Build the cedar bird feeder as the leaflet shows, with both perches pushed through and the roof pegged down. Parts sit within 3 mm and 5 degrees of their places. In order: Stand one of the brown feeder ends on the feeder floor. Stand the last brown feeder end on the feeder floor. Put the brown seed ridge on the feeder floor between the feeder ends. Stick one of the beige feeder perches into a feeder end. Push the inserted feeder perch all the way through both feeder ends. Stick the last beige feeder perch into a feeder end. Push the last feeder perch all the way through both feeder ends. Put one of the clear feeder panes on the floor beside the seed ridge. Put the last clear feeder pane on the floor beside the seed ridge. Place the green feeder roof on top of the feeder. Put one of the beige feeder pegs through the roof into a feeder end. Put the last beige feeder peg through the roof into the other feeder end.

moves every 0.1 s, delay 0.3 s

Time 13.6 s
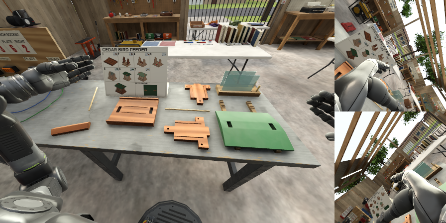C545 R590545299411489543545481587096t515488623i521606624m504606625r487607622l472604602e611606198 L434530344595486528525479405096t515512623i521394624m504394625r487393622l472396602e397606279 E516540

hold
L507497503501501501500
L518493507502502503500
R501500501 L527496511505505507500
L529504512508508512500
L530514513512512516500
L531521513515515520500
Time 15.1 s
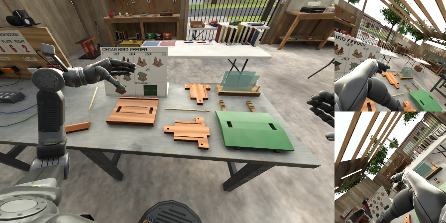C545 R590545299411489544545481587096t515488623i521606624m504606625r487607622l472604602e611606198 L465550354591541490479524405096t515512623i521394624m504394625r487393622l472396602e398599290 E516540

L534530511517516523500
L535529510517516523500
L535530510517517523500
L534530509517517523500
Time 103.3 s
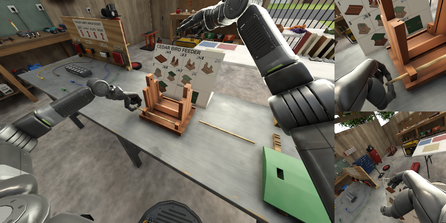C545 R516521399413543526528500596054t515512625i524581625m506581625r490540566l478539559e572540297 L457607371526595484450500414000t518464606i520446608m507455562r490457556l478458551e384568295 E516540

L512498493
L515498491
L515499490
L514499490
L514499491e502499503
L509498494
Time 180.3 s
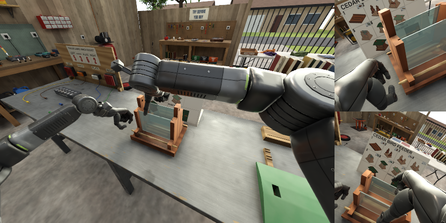C537 R485561356478595520540490591072t515488623i515605624m506543578r490540566l478539560e561525297 L448601364528595486456500410008t518470606i518437608m507457574r490460566l478461559e380568285 E511531

R516460490501500503500t500512499i500494500e513476489 L503446497497498499500t497516509i498483510
R524463486501500503500t500504500i500495500 L505443494497498499500t498515514i499487515
R533470481500500503500t500503500i500497499 L509443490496498499500t500510513
R541477477500500503500t500504501i500496501 L515448484496498499500i500495506
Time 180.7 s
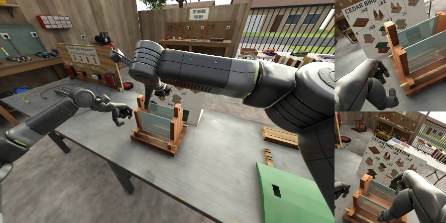C537 R487553354476595521540490591057t515497625i515595625m506544574r490540566l478539560e563521295 L448592364528595484458498409023t517479607i516427608m507457574r490460566l478461559e381566287 E511531

R546484474501500504500t500512501i500490501m500500498r500501498l501501498e546496484 L521454478497499499500
R549489471501501504500t500501499i500500499m501500500r501500500l501500500 L526461471497499498500t500500501
R550493469501500503500m500500501 L531469465497498498500t499501501e505488507
R551497470500500503500r500500501l500500501 L535478461497498498500e504489505
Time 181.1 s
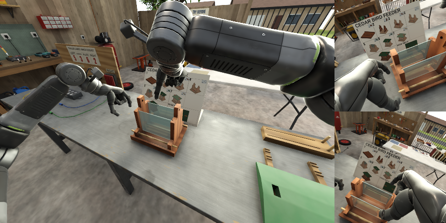C537 R499541348472593522541491591048t515504624i515590625m506544574r490540566l478539560e577515290 L451570360531593481460494408045t515495622i515413623m507457574r490460566l478461559e384560293 E511531

R551500471500500503500t499497499 L537487458497498498500
R551500472500500503500 L539494457497499498500
R550500471500500503500 L539497457497499498500
R550500471500500504500t501500500 L540498458498499497500
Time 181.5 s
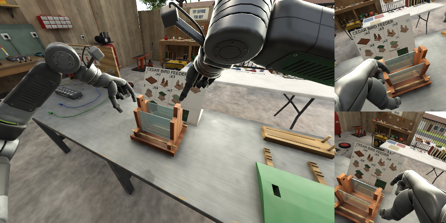C537 R519538336467591524542491590046t515505624i515589624m506544574r491540566l479539560e598517281 L463557347533592478463492408047t515495623i515410624m507457574r490460566l478461559e386555296 E511531

R551500470500500504500t501500500e543520454 L541499458498499496500
R551500471500500503500e539518449 L543500460499499496500
R551499471501500503500 L545500463499499497500
R550499471501500503500 L548498467499499496500
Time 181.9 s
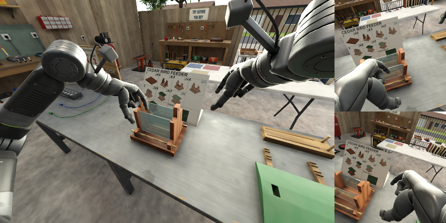C537 R539538325463589525542493590047t514504623i515589624m506544575r490540566l479539560e617524267 L479555330537590476464490407047t515496624i515410624m507457574r490460566l478461559e390554300 E511531

R551500471500500503500 L550500470499500496500
R550500471500500503500 L552499474499500496500
R549500471500500504500 L552500478499500496500
R549499471501500504500 L553500482499500495500
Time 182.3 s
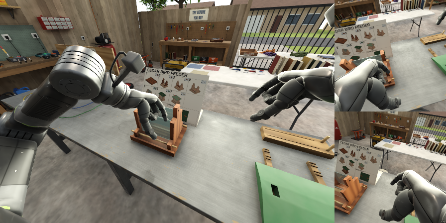C537 R559538314458587526543494590047t515505623i515589624m506544575r490540566l479539560e632533246 L497556315542587475465490407047t515496624i515410624m507457574r490460566l478461559e401552310 E511531

R549499472501500503500 L554499486500500495500e552491516
R549499472500500503500 L554499489500500495500
R549499472500500503500 L555500491500500495500
R548499472501500503500 L555501493500500495500
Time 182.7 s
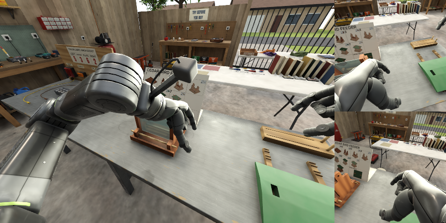C537 R577539304454585526543495590047t515505623i515589624m506544575r490540566l479539560e637544220 L516556307546585474465491407047t515496624i515410624m507457574r490460566l478461559e421549320 E511531

R548500472501501503500e490515461 L555503494500500494500
R548500472501501503500e490515469 L554506494499500494500
R548500472501500503500e491514475 L552512495499501494500
R548502472500500503500 L547520496500501495500
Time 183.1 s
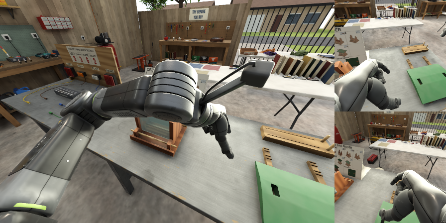C537 R600538291450582528544496590047t515505623i515589624m506544575r490540566l479539560e635551199 L543556302551582474464493407047t515496624i515410624m507457574r490460566l478461559e443546324 E511531

R548506472500500503500 L540528497500501495500
R546512474501500503500 L531536498499500495500
R542519476501500503500 L521543499499500494500e510531496
R537528479500500503500 L512549500499501494500e500536497
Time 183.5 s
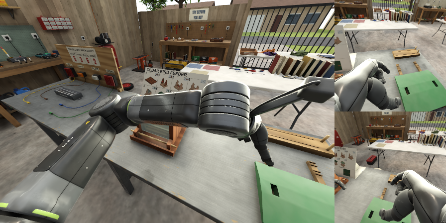C537 R620539279446579529544497590047t515505623i515589624m506544575r490540566l479539560e630557187 L565561300557578472462495408047t515496624i515410624m507457574r490460566l478461559e460550323 E511531

R531536482500501503500 L504554501499501494500e493541496
R524544486501501503500 L500558501499501495500e489545494
R517550491501500503500 L499558501499502495500e487544491
R510554494501500503500 L499556500499502496500e488541489
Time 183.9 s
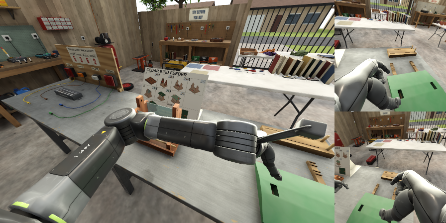C537 R636545270443576530544498590047t515504623i515589624m506544575r490540566l479539560e626560180 L575575299561574471461496408047t515496624i515410624m507457574r490460566l478461559e465562321 E511531

R505555497500501503500e488516489 L498549501499501497500e490534489
R501556499500501503500 L498534500500500498500e494524491
R500556501501500503500 L498516501e498511495
R499557501501500503500 L499504501
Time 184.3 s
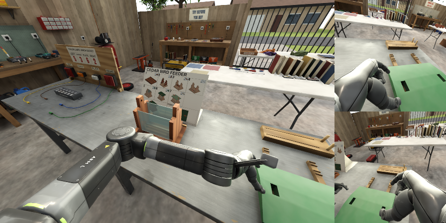C537 R646567265439573531544499590047t515505623i515589624m506544575r490540566l479539560e621565173 L576601299566568468458498409047t515496624i515410624m507457574r490460566l478461559e460579318 E511531

R500556500501501503500
R499553500500501503500
R499547500 L499499500
R499533501500500501500e499511504
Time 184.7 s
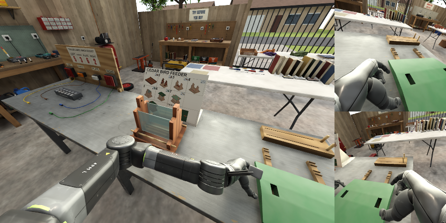C537 R647590265435569532545501590047t515504623i515589624m506544575r490540566l479539560e617572170 L576610299567567468458498409047t515496624i515410624m507457574r490460566l478461559e458586316 E511531

R500515501e499509503
hold
R499498500
hold
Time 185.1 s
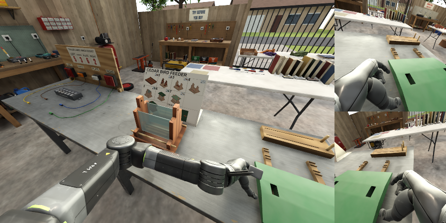C537 R647610264433566533545502589047t515504623i515589624m506544575r490540566l479539560e615577171 L576610299567567468458498409047t515496624i515410624m507457574r490460566l478461559e458586316 E511531

hold
hold
R498499502 L498500502
hold
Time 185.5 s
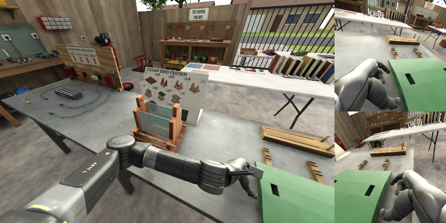C537 R647610264433566533545502589047t515504623i515589624m506544575r490540566l479539560e615577171 L576610299567567468458498409047t515496624i515410624m507457574r490460566l478461559e458586316 E511531

hold
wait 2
E488503
E463507
E428513
